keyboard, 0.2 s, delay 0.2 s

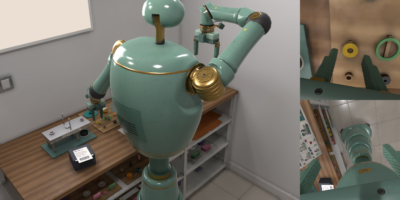R 257 532 1397, 0 100 0, 67 0 -74, 110. L -374 1056 1686, 0 100 0, 85 0 53, 43. Base. Camera 1113, -1 48 87, 100 3 0

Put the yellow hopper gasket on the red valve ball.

L> f12
